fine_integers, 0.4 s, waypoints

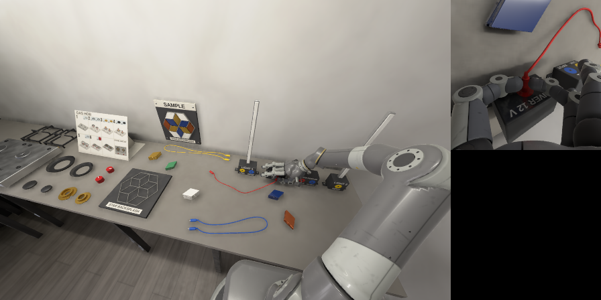R 620 -13 35, 9 57 -82, 2 82 57, 8, tips 0 -17 157, 30 96 176, 0 14 160, -30 94 176. Base. Camera 22 173 752, 73 14 -66, 19 -98 0
61982,-1269,3478,649,29233,9190,782,0,-1712,15694,3034,9642,17610,0,1400,16035,-3034,9401,17631,0,0,0

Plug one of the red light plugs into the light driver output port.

61369,-2038,5095,648,29228,9183,2492,0,-2446,15727,3034,11363,16549,0,2349,15934,-3034,11428,16529,17,0,0
